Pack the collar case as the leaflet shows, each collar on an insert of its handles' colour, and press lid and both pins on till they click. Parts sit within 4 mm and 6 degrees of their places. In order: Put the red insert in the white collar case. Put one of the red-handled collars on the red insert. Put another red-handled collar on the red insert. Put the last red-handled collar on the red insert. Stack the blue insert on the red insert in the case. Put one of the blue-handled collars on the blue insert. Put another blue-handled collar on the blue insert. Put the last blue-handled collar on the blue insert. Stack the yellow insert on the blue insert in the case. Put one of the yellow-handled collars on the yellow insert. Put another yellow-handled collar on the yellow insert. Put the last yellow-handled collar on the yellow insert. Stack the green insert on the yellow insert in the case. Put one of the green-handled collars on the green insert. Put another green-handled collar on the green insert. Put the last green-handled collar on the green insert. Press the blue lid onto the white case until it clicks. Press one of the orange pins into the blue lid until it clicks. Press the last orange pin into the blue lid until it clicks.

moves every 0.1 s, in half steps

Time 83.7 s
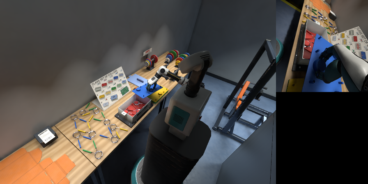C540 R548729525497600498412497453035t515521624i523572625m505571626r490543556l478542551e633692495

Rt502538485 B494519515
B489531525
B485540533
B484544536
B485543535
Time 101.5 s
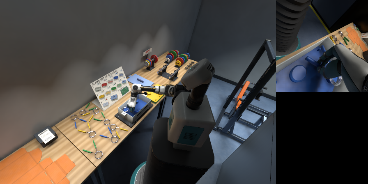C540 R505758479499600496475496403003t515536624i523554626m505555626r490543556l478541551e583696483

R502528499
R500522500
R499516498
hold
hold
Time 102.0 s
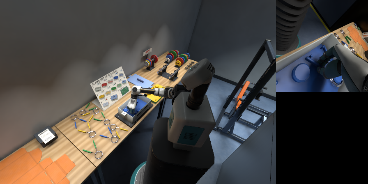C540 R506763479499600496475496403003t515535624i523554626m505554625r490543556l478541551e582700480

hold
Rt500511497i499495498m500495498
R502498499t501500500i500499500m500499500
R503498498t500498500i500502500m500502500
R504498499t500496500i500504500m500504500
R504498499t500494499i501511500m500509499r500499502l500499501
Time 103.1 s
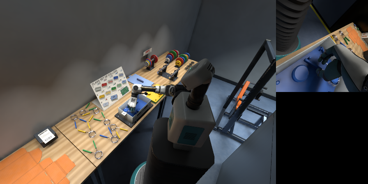C540 R506758479499600497475497403019t515529624i523564626m506563625r490541561l478539556e584695484

R499404498
R501396497r500500502
R499410496r500500502l501500502
R499434496r500500502
R499464496r500500502
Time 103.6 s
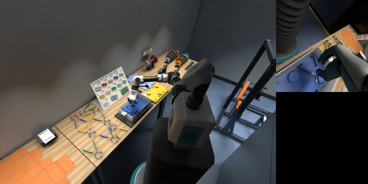C540 R506736479499600497474497404019t515529624i523564626m506563625r490541565l479539559e587672496

Rr500500502l500500501
hold
R500498500
hold
R491496489t500499500i500501500m500501500
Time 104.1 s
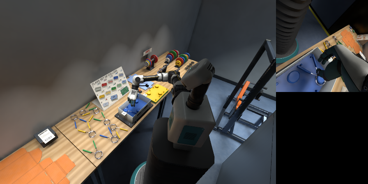C540 R506735479499600497474497404019t515529624i523564626m506564625r490541566l479539559e587670497

R477496472500498500500
R456498447m500501500
R436498427
R420498411
R414496405
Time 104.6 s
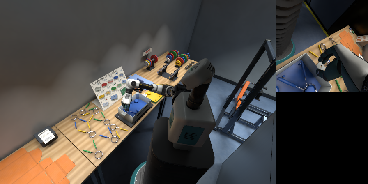C540 R492735463499600496475496403021t515528624i523565626m506565625r490541566l479539559e575697483

R412496402
R414498401
R413498396
R415498398
R415496398
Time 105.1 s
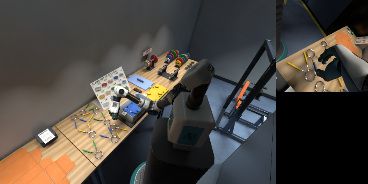C540 R469736438500600496475496403021t515528624i523565626m506565625r490541566l479539559e547715449

R415496398
R419502405
R429514417
R446534435501502502500
R472564464
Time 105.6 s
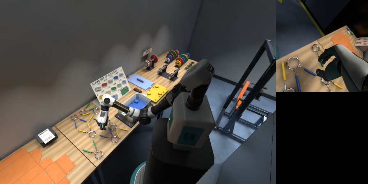C540 R451740417500600496474497403021t515528624i523565626m506565625r490541566l479539559e528710424

R491590487
R502602499
R503596501
R503574501
R502548499
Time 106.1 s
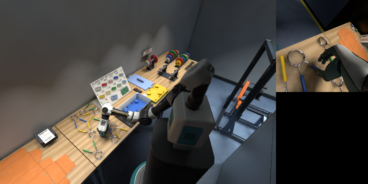C540 R451762417500600496474496403021t515528624i523565626m506565625r490541566l479539559e530711422

R502520499
hold
hold
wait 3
R503498498
hold
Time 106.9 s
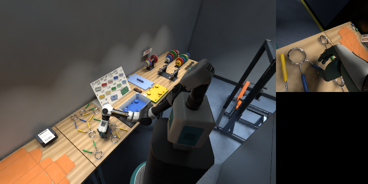C540 R451765417499600497474496404021t515528624i523565626m506565625r490541566l479539559e530712422

R503496498
hold
hold
hold
R501504497
R501510497
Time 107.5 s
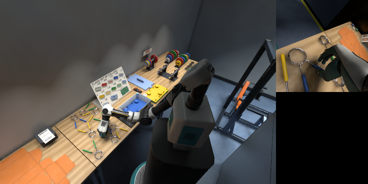C540 R451765417499600497474496404021t515528624i523565626m506565625r490541566l479539559e530712422

R501518497
R501524497
R501522497
R502514499
hold
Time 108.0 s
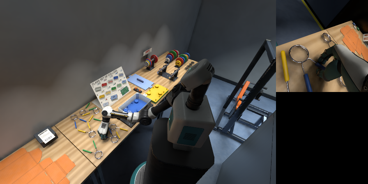C540 R451771417499600496474496404021t515528624i523565626m506565625r490541566l479539559e529711422

R502500499
hold
Rt500505500i500494500m500495500
hold
Ri500494500m500495500
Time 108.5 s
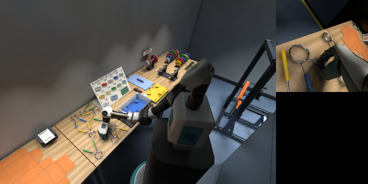C540 R451772417499600497474496404013t515532624i524560626m506560625r490541566l479539559e529711423

Rt500504500i500494500m500495500
Ri500494500m500495500
Rt500504500i500493499m500495500
Rt500499500i500498499m500495500
Rt500504499i499496499m500498499
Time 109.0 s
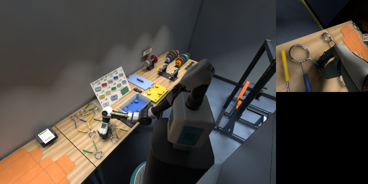C540 R451771417499600497474496404006t515533625i524555626m506554626r490541566l479539559e529711423

Rt501512496i498493497m499496497r500500498l500501498
Rt502520493i498490496m499493496r500500497l501500497
Rt502522492i498489496m499492496l501500497
Rr500500497l501501497
Ri497489496r500500497l501500497
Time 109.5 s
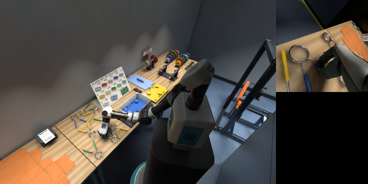C540 R451772417499600496474496404004t515536624i524554626m506554625r490540562l479540556e529711423

Rl500500498
Rr500500497l500500498
R501494497
R501486497
R501472497r500501497l500501498
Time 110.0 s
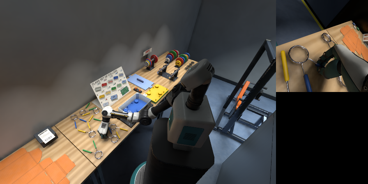C540 R451770417499600496474496404004t514536624i524554626m506554625r490540559l479540553e529711422

R502444499
R502414499
R501388497
R503378498m500492496r499501499l500501499
R509380511
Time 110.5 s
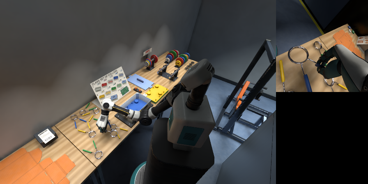C540 R451746417498600497474496404004t515536624i524554626m506554625r490542556l478541551e530712422

R520398527
R540436558
R558470586
R570490604
R574494609
